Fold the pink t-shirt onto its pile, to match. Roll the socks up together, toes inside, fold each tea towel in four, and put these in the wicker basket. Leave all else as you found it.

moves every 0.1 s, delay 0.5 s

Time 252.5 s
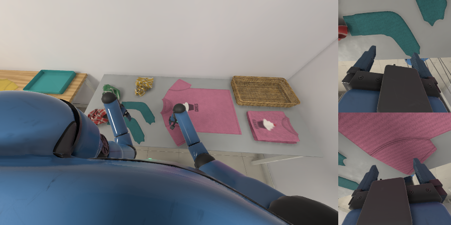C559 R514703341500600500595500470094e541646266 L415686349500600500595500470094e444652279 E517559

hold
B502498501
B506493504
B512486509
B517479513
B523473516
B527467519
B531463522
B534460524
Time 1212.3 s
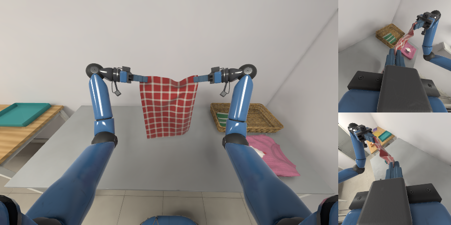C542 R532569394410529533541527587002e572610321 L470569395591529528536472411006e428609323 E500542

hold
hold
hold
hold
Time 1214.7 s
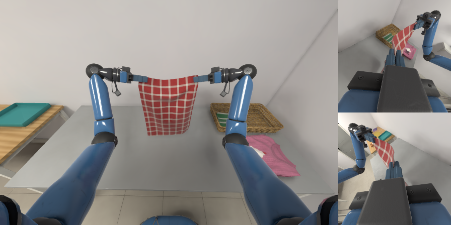C542 R532569394410529533541527587002e572610321 L470569395591529529537472411006e428609323 E500542

hold
hold
hold
hold
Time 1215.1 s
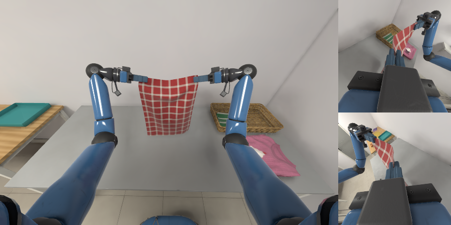C542 R532569394410529533541527587002e572610321 L470569395591529529537472411006e428609323 E500542

hold
hold
hold
hold
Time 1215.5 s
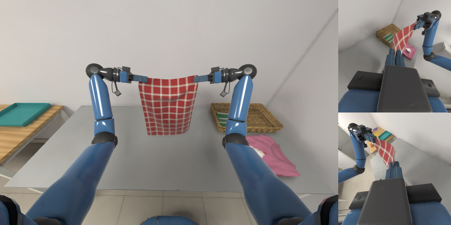C542 R532569394410529533541527587002e572610321 L470569395591529529536472411006e428609323 E500542

hold
hold
hold
hold
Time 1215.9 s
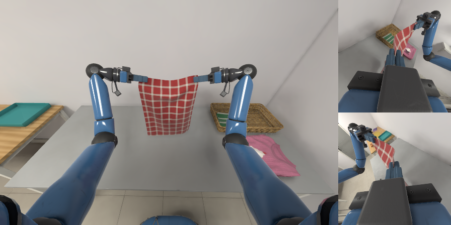C542 R532569394410529533541527587002e572610321 L470569395591529529537472411006e428609323 E500542

hold
hold
hold
hold
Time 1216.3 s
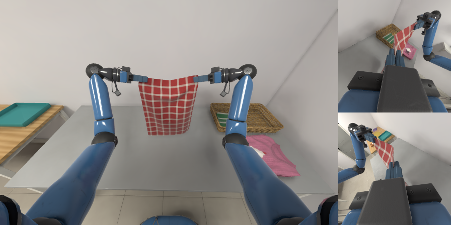C542 R532569394410529533541527587002e572610321 L470569395591529529537472411006e428609323 E500542

hold
hold
hold
hold
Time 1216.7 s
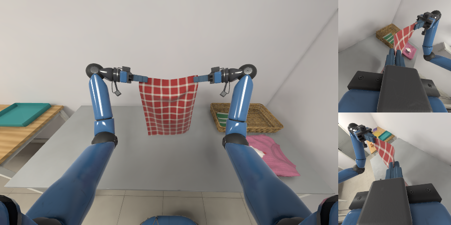C542 R532569394410529533541527587002e572610321 L470569395591529529537472411006e428609323 E500542

hold
hold
hold
hold
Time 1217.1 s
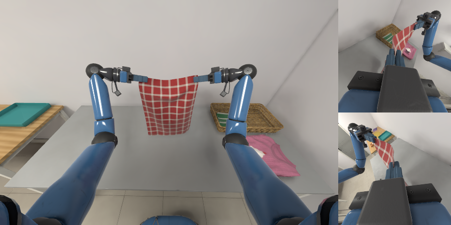C542 R532569394410529533541527587002e572610321 L470569395591529529537472411006e428609323 E500542

hold
hold
hold
hold
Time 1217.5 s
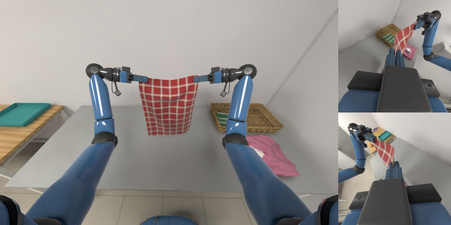C542 R532569394410529533541527587002e572610321 L470569395591529529537472411006e428609323 E500542

hold
hold
hold
hold
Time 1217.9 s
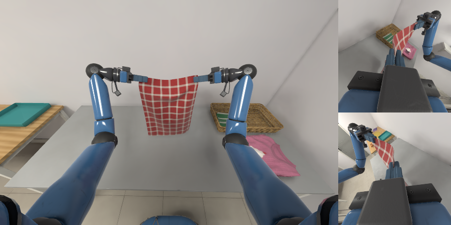C542 R532569394410529533541527587002e572610321 L470569395591529529537472411006e428609323 E500542

hold
hold
hold
hold
